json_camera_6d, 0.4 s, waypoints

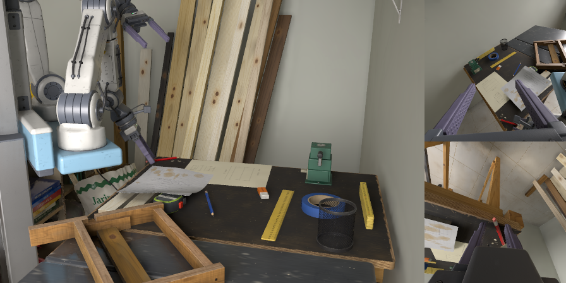R -209 57 1638, 50 81 29, -9 -28 95, 37. L -185 -326 1543, 63 67 -39, -73 33 -60, 80. Camera 539, 0 -96 -29
{"right": {"position": [-0.209, 0.057, 1.638], "rotation": [-0.860, 0.505, 0.067, -0.093, -0.284, 0.954], "gripper": 0.037}, "left": {"position": [-0.185, -0.326, 1.543], "rotation": [0.274, -0.665, -0.694, -0.726, 0.330, -0.603], "gripper": 0.080}}

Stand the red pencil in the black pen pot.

{"right": {"position": [-0.209, 0.057, 1.638], "rotation": [-0.862, 0.503, 0.068, -0.092, -0.287, 0.953], "gripper": 0.000}, "left": {"position": [-0.185, -0.326, 1.543], "rotation": [0.274, -0.665, -0.694, -0.726, 0.330, -0.603], "gripper": 0.080}}
